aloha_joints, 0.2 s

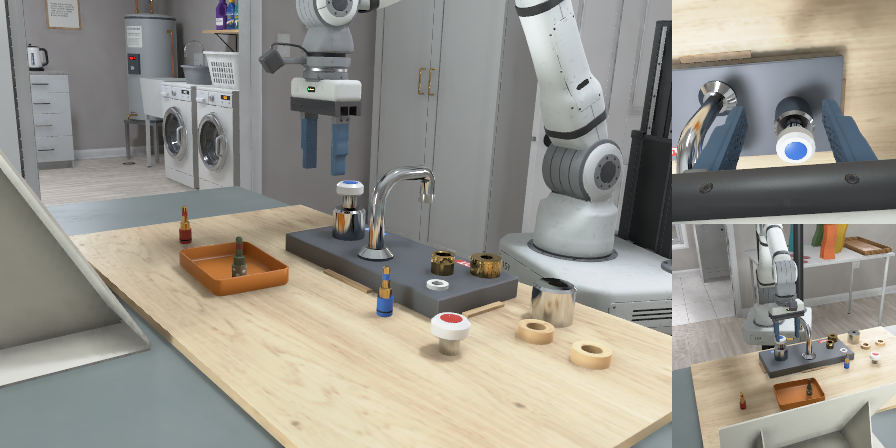R joints -15 22 90 1 68 -10, 583 146 964, 0 1 -100, 42 -91 -1, 60. Torso joints 359. Camera 765 1055 1117, -21 -94 -26, -98 21 3
[-0.268, 0.380, 1.564, 0.010, 1.194, -0.172, 0.55, 0.359]

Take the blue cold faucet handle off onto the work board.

[-0.247, 0.287, 1.685, 0.008, 1.173, -0.192, 0.55, 0.359]
